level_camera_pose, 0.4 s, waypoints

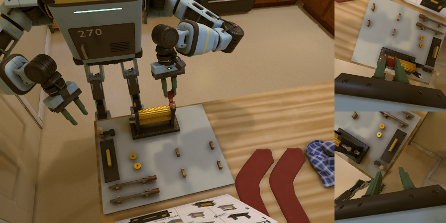R -289 692 479, 37 90 -22, -52 0 -86, 44. L 39 648 569, 13 93 -35, -94 0 -33, 23. Base. Camera 872, 4 80 60, 100 -4 0
R428673370537590478448500414044 L510662392513593465406500467023 B500500500

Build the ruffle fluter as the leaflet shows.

L479669387509593464403501476000
